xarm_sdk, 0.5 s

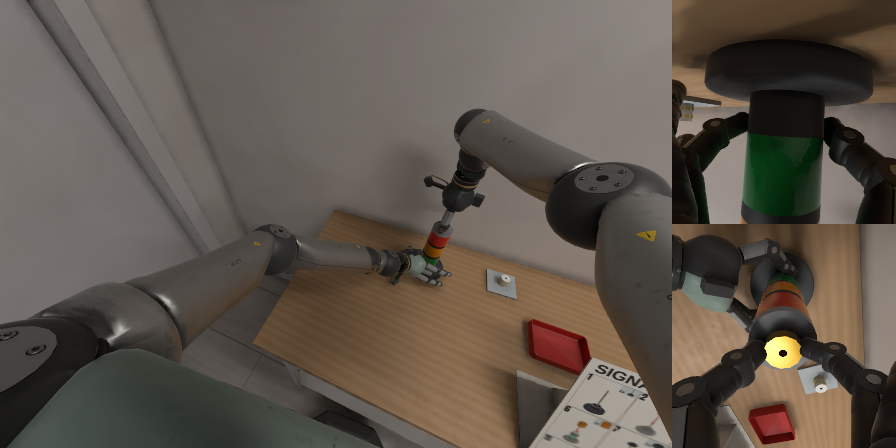R 708 -123 232, 1 0 -100, 96 -26 1, 23, tips 0 -22 144, 23 91 139, 0 18 146, -23 94 137. L 702 -120 42, 60 -58 -55, 69 72 0, 51, tips 0 36 145, 23 -79 145, 0 -32 147, -23 -78 145. Base. Camera 134 25 777, 64 21 -74, 31 -95 0
right.set_servo_cartesian([708.3, -122.9, 231.5, 179.3, -0.1, 74.8])
right.set_gripper_position(154)
right.move_thumb(0.0, -22.1, 144.4)
right.move_index(23.0, 91.0, 138.7)
right.move_middle(0.0, 18.5, 146.0)
right.move_ring(-23.0, 93.6, 136.8)
left.set_servo_cartesian([702.0, -120.5, 42.2, 179.8, 56.4, 136.1])
left.set_gripper_position(343)
left.move_thumb(0.0, 36.5, 144.7)
left.move_index(23.0, -78.5, 145.0)
left.move_middle(0.0, -32.1, 146.6)
left.move_ring(-23.0, -77.7, 144.9)
base.move(0.0, 0.0, 0.0)

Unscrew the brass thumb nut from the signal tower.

right.set_servo_cartesian([706.8, -124.4, 233.1, 180.0, 0.6, 140.4])
right.set_gripper_position(55)
right.move_thumb(0.0, -3.4, 137.0)
right.move_index(23.0, 87.4, 141.0)
right.move_middle(0.0, -8.2, 133.7)
right.move_ring(-23.0, 85.2, 141.9)
left.set_servo_cartesian([701.1, -120.3, 43.0, 179.6, 56.4, 135.9])
left.set_gripper_position(239)
left.move_thumb(0.0, 13.0, 138.7)
left.move_index(23.0, -78.0, 145.4)
left.move_middle(0.0, -0.7, 136.1)
left.move_ring(-23.0, -77.3, 145.0)
base.move(0.0, 0.1, 0.0)
